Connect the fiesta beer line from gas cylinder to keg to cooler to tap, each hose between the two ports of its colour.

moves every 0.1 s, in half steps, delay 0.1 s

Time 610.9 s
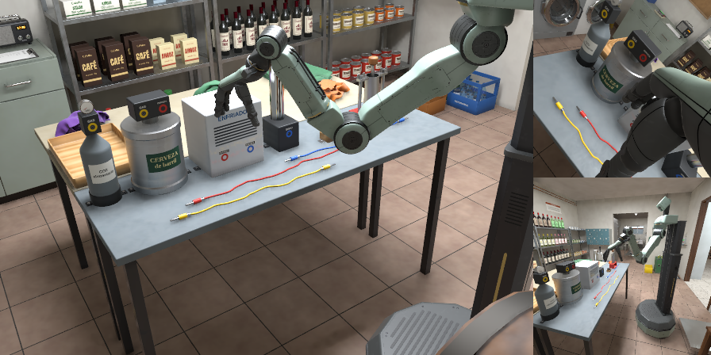C531 R472657601500600500420500560115t519487648i527625649m505626650r484626645e553666586

hold
Rm500498500
Ri497500500m500477498r500488501
Ri495500500m501448482r500451492
Ri493500499m502435455r502430465
Rm502452449r503439438
Rm502479463r504471444
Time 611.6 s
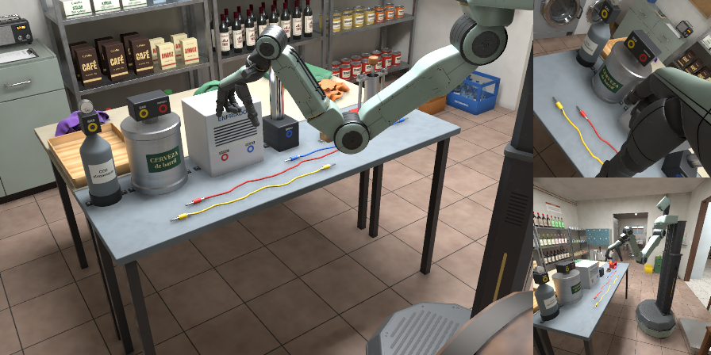C531 R472657601500600500420500560087t519487648i521622649m506563619r484564625e553666586

Rm501495485
Rm501498492
Ri500501500m500500495
R512500508501504506500t500503501i500497500m500500496r500500499
R528500519501510513500t500507501i500494500
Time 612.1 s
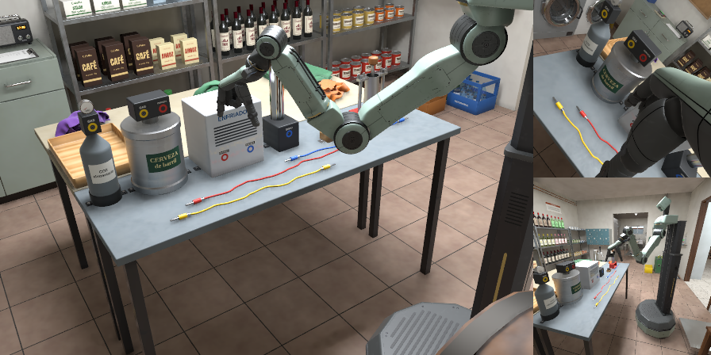C531 R472657601499600500420499560080t520487647i520621650m508552591r487548580e553666586

R549516531500516517500t500510501i500491500
R570540540502522518500t500511500i500490500
R581558545503524517500t500510500i500490500
R586564544503522514500t500511500i500489498
R590564541501522510500t500510500i500489492
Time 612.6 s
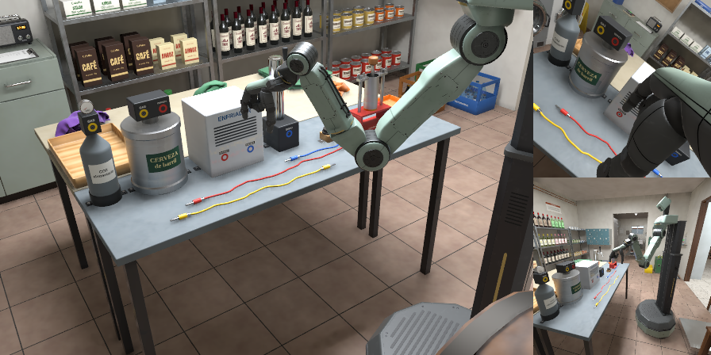C531 R491668612482598504435485575056t520503649i520604650m508552590r487548580e574686588

R591562540498522506500t500510496i501489487
R591562540495522504500t500511488i501491483
R591562537493524500500t501510484i502491488
R592560535492524497500t502508484i502491494
R593560534492524497500t502508490i502490498
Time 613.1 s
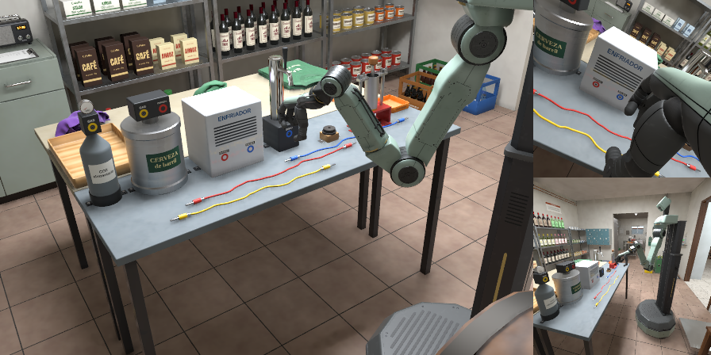C531 R516684622479598503453487587030t521520633i522587631m508552590r487548580e601699589

R594560532491524496500t501509496i501495500
R592558531487522494500t500510499i500496500
R592562528486522493500i500498500
R587566525486522493500t500503500
R565562518487518494500t501502498i502491497m500500498r500500498
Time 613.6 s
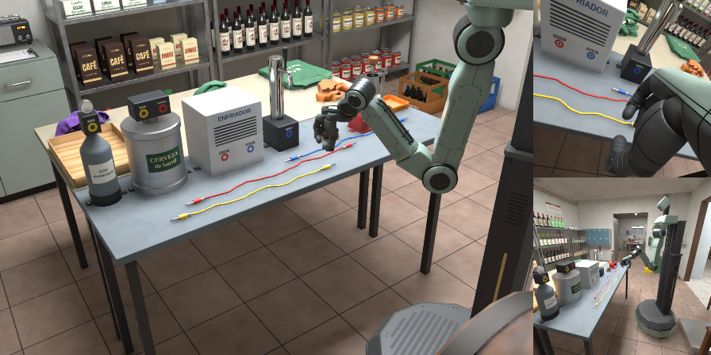C531 R542702630483598495473500596015t522532629i523580630m508552590r487548580e626704587

R536552507489512495500t500497500i500499500m500500499r499500500
R515536503493508496500t500501500m500500501
Rm500500501r500500501
hold
Ri500501500
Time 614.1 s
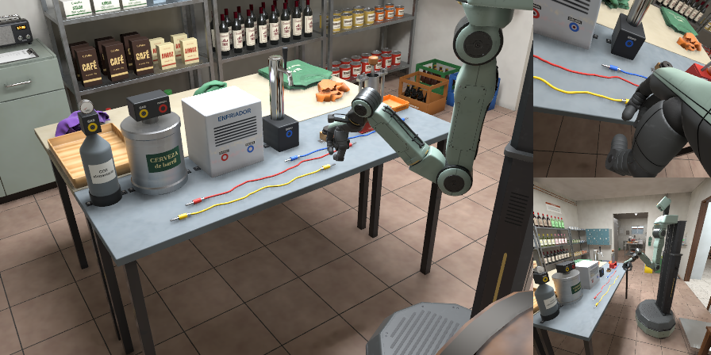C531 R547710631485598491480506598013t522533629i523578630m508552590r487548580e631704585

R500500500
R500498500
R500488500e500488500
R498474499e500474500
R498464499e500462500
R500456500e497458501
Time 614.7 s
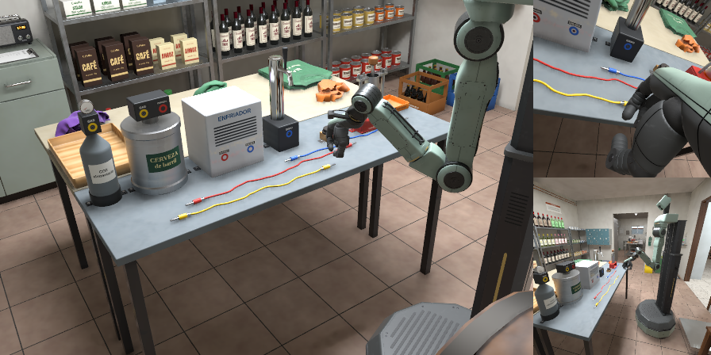C531 R547704631485598491479506598013t522533629i523579630m508552590r487548580e631699585

R500448500e493458503
R500452500e496460502
R500460500e500460500
R502462501e500460500
R500460500e500460500
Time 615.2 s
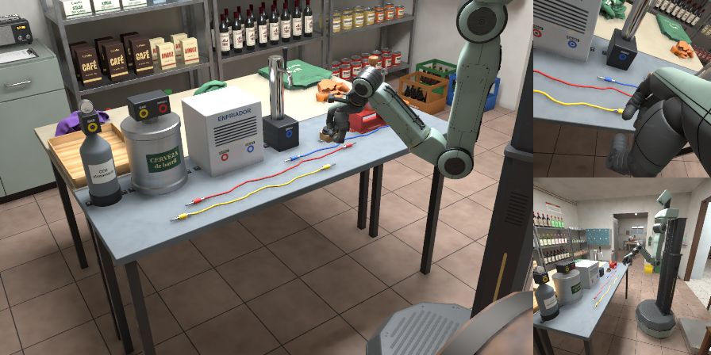C531 R547692631485598491479506598013t522533629i523579630m508552590r487548580e630687585

R500458500e500460500
R500460500e500460500
R500464500e503460499
R500460500e500460500
R500460500e500460500
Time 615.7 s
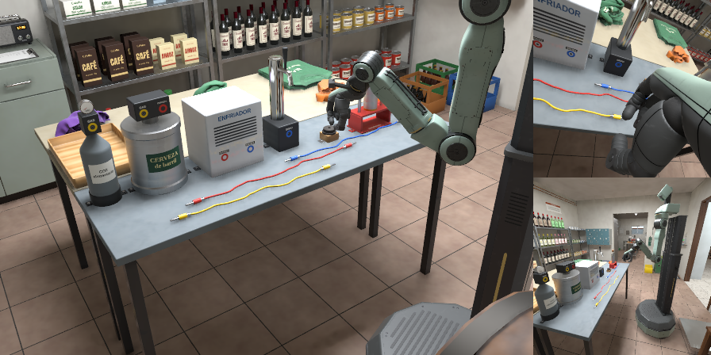C531 R547680631485598491479506598013t522533629i523579630m508552590r487548580e630676585

R500460500e500460500
R500462500e503460499
R500460500e500460500
R500462500e500460500
R500468500e506460499
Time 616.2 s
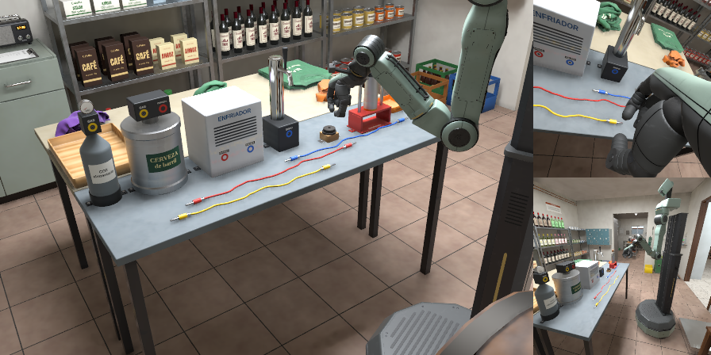C531 R547670631485598491479506598013t522533629i523579630m508552590r487548580e630667585

R500478500e509466497
Re507482497
hold
hold
R500498500
hold
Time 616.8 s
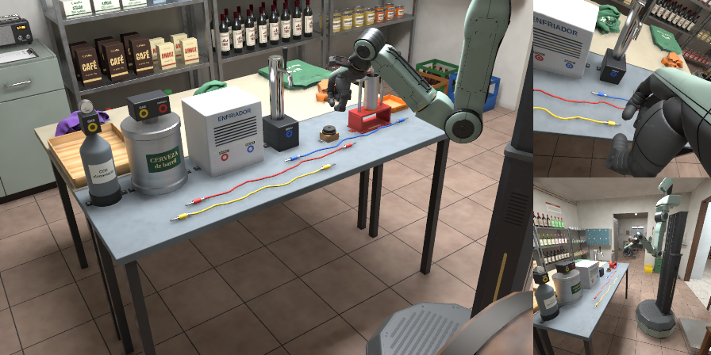C531 R547667631485598491479506598013t522533629i523579630m508552590r487548580e631660585

hold
B501500502
B503500507
B506500513
B509500519
B511500524
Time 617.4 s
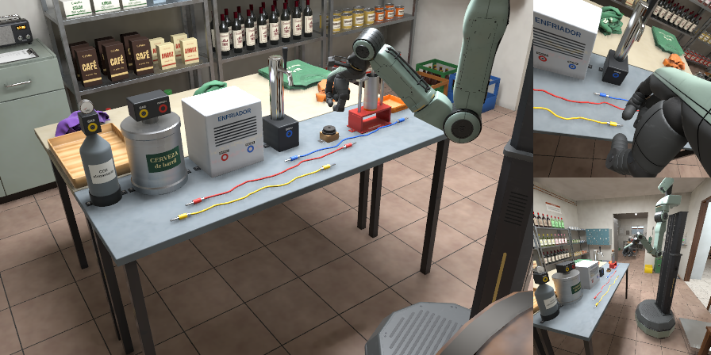C531 R544666629485598490477506597013t522533629i523579630m508552590r487548580e629660586

R498500499 B514500530
B516501534
B518501539
B520501542
B522501546
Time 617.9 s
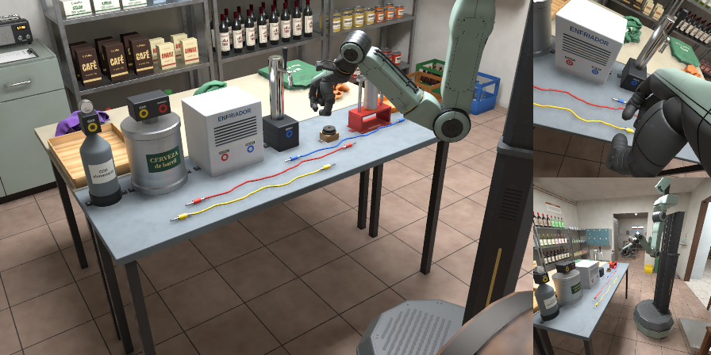C531 R532666621486598489466506594013t522533629i523579630m508552590r487548580e622660588

B523501551
R498500499 B525501555
B527502558
B529502560
B529502561
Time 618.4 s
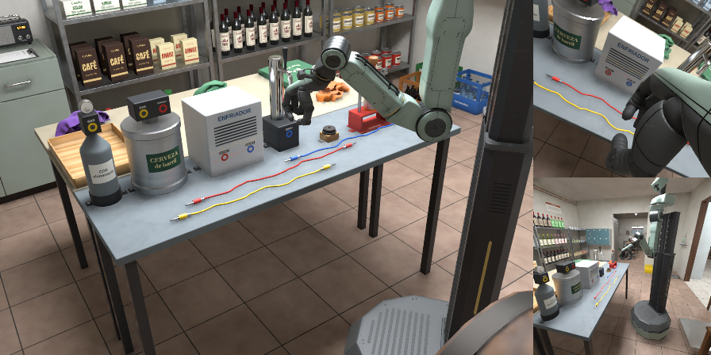C531 R511666601489598486445506584013t522533629i523579630m508552590r487548580e604660589

B530502563
B531502566
B532502567
B532502568
B532502568
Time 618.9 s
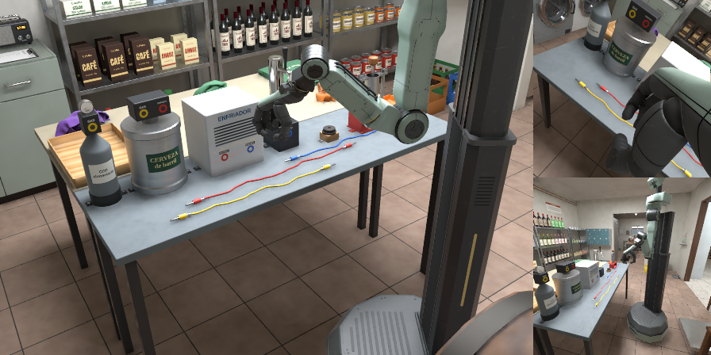C531 R493666574493598484426506567013t522533629i523579630m508552590r487548580e587660586

B532502568
B531502567
B531502566
B530502564
B529502563
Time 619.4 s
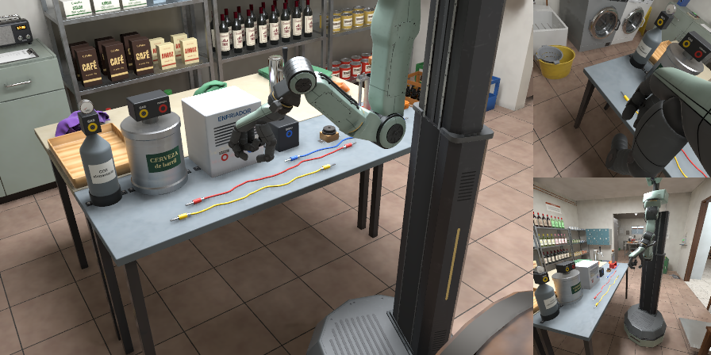C531 R483666542498598483411506546013t522533629i523579630m508552590r487548580e570660578

B528502560
B527502557
B525502554
B524502550
B522502546
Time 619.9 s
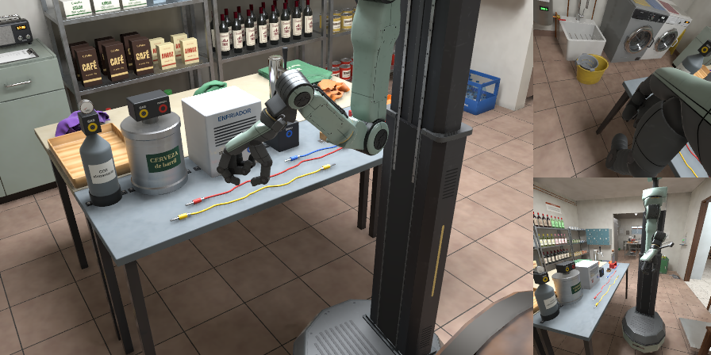C531 R481666513502598482403506524013t522533629i523579630m508552590r487548580e558660568

B520502541
B518501537
B516501532
B513501529
B511501525
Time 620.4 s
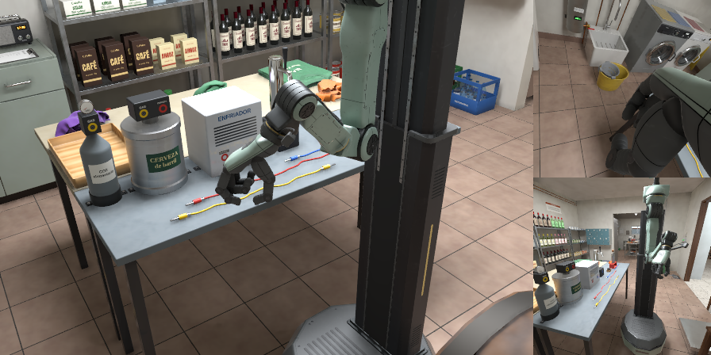C531 R483666494504598483401506510013t522533629i523579630m508552590r487548580e551660561

B508501520
B506501514
R498500503 B503501509
B502501504
B508501502
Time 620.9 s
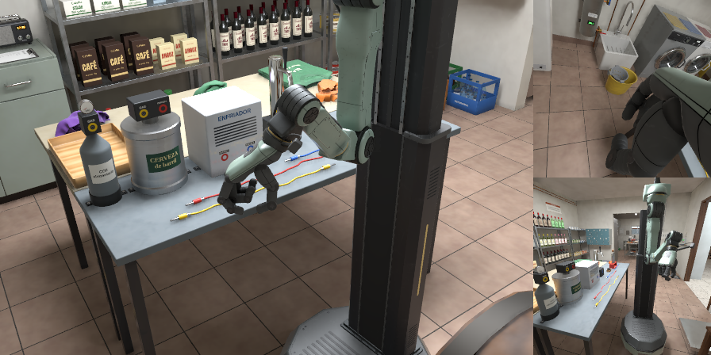C531 R484667488505598483400506504013t522533629i523579630m508552590r487548580e550660558

B518501501
R498502496 B529501497
B539500493
B547500492
B552500493
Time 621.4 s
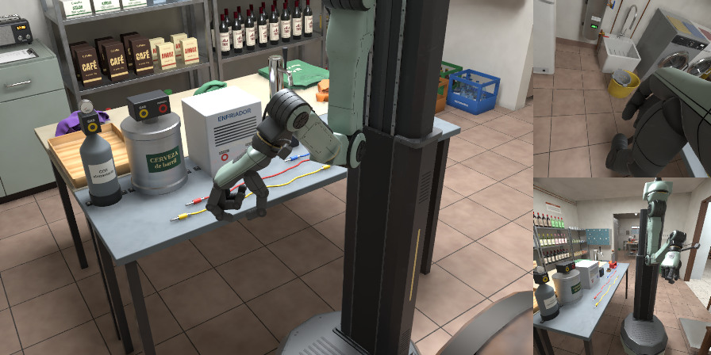C531 R477666480505598483400505503013t522533629i523579630m508552590r487548580e541660551

B556500493
B556499493
B554499494
B550499496
R502498501 B544499497
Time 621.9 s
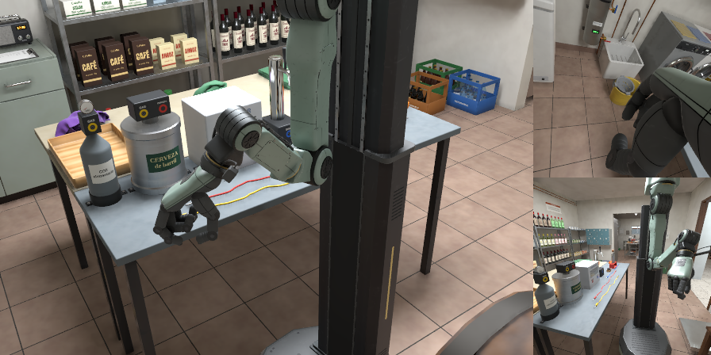C531 R450667459505598483400506504013t522533629i523579630m508552590r487548580e513660528

B535499497
B526499497
B515499498
hold
hold
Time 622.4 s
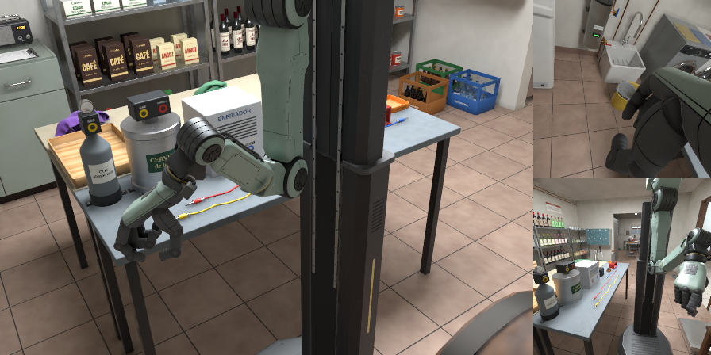C531 R437667450505598483400506505013t522533629i523579630m508552590r487548580e503660520

hold
hold
hold
hold
hold
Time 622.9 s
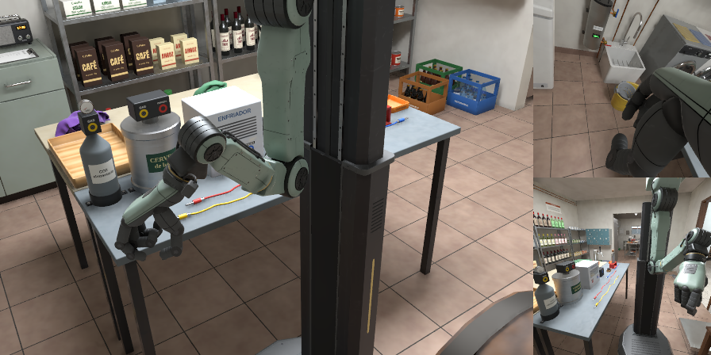C531 R438666450505598483400506505013t522533629i523579630m508552590r487548580e503660520

hold
R489494524498504496500 B500500500
R472490549498510492500
R463500566498512489500
R462514578499512487500
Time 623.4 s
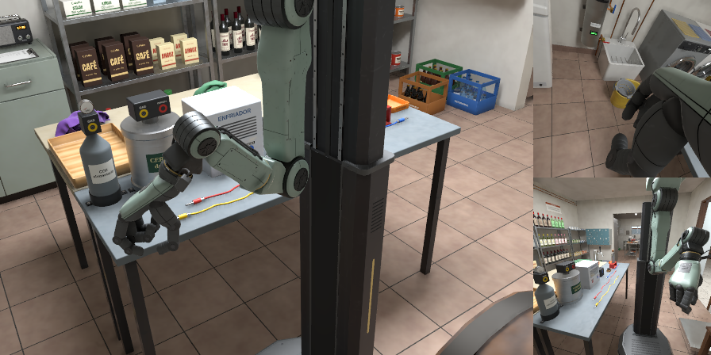C531 R435665455507598482401509508013t522533629i523579630m508552590r487548580e503660520

R466520583499512487500
R469522582498510489500
R470524581498510489500
R471524582499512490500
R473524583499512490500
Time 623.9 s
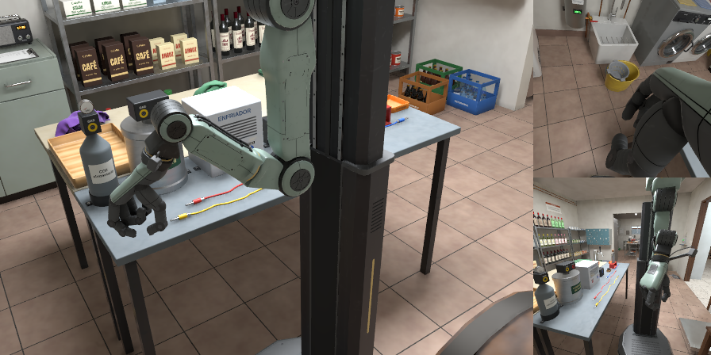C531 R426671480519595477404523518013t522533629i523579630m508552590r487548580e508660523

R475524584499510490500
R477526588498512492500
R480526590497512493500
R483528593499512494500
R485530594498514496500
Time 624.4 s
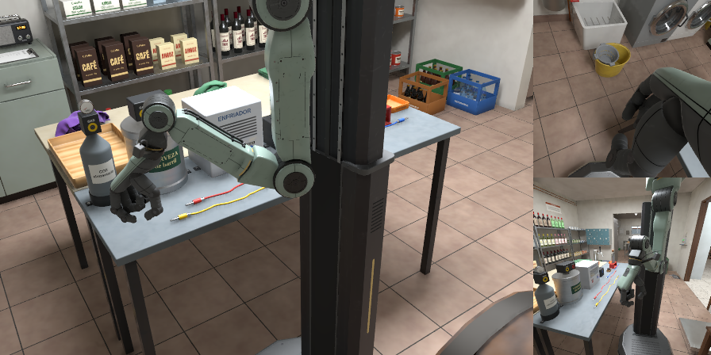C531 R420678504524593471409532527013t522533629i523579630m508552590r487548580e508660521

R488532596497516498500
R492534598497516501500
R496536599498516503500
R502540600499516504500
R507544601500518507500
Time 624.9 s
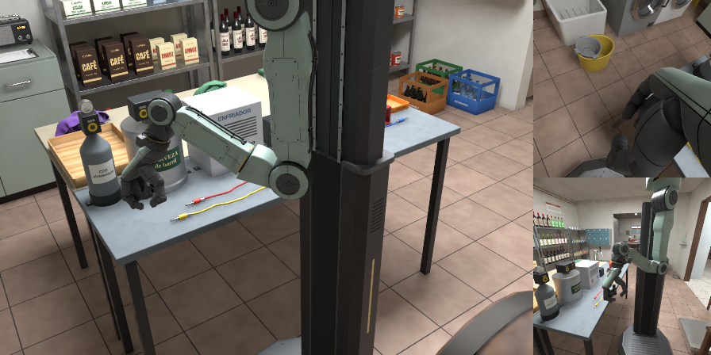C531 R418687531520591463414534539013t522533629i523579630m508552590r487548580e509660519

R511546602499520509500
R514548604499520512500
R516552605500520514500
R521556605502522516500
R523558605503522517500
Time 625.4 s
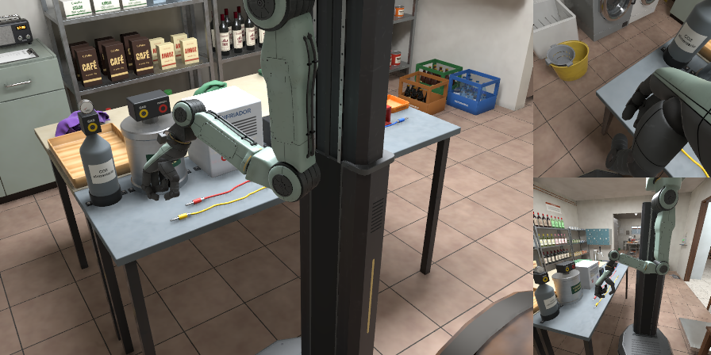C531 R421701560503591458420527553013t522533629i523579630m508552590r487548580e509660516

R524560603504522519500
R526562602505522521500
R525566599507522519500
R523570598507520519500
R521574594507518519500
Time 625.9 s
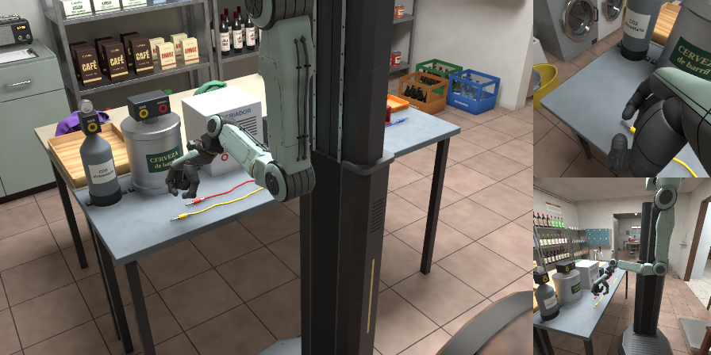C531 R427716586480590461428513568013t522533629i523579630m508552590r487548580e506660516

R517572574508516517500
R509564544508512513500
R503546521506508506500
R498520506503504502500
hold
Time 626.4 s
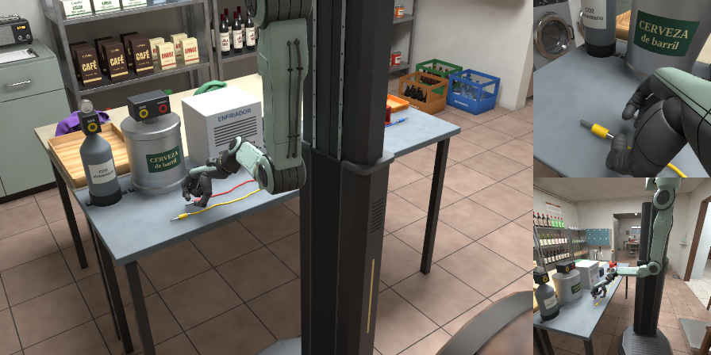C531 R430734603463587468436501577013t522533629i523579630m508552590r487548580e503660524

hold
hold
R493502493500492500500
R486504488500484500500
R486508488501476498500
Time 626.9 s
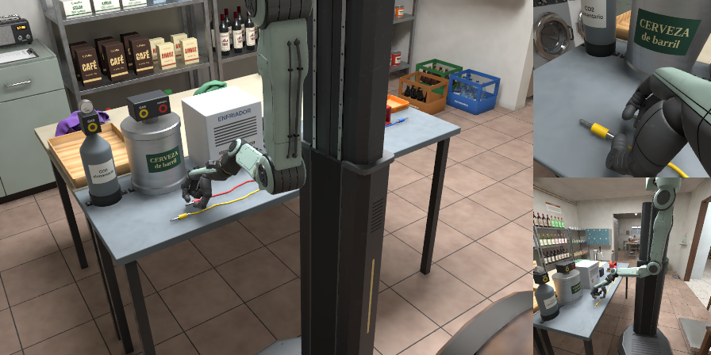C531 R429734602464587467433500574013t522533629i523579630m508552590r487548580e502660525

R488514489501470498500
R490522491500474500500
R491526492500480500500
R497524493
R501520496
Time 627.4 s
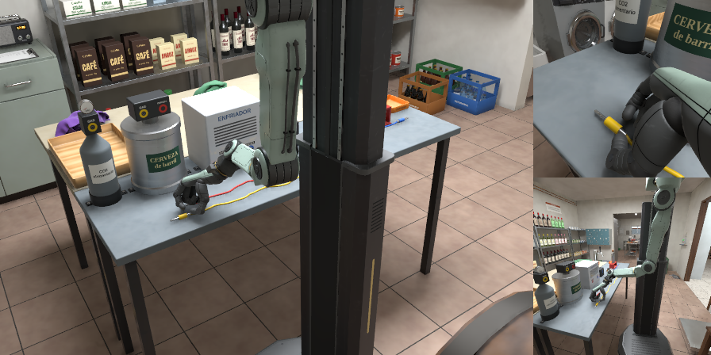C531 R426739599472588461418500558013t522533629i523579630m508552590r487548580e499660533

R506514487500500500500
R511506483
R511506483
R508510484
R506508492
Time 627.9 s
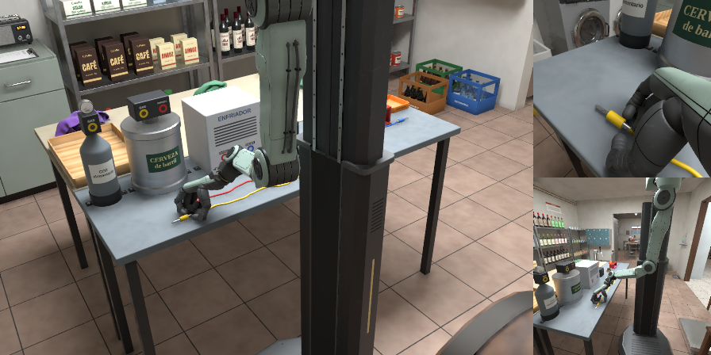C531 R428743595473588461418500557013t522533629i523579630m508552590r487548580e500660530

hold
hold
R498504499
R498508499
R501508498
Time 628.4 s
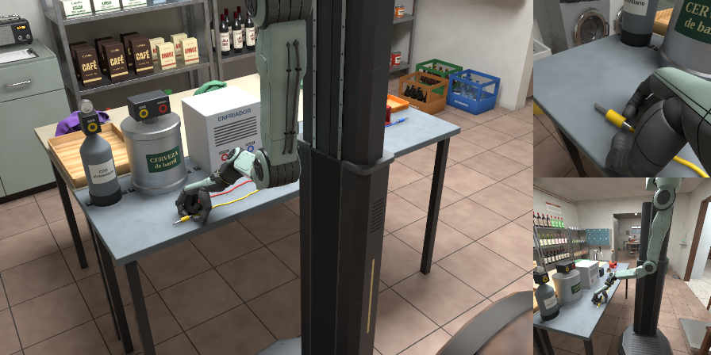C531 R428743595473588461418500557013t523534628i523579630m508552590r487548580e500660531

Ri499500501
Rt498499501
hold
Rt499501501i500499501
Rt499505501i501496501
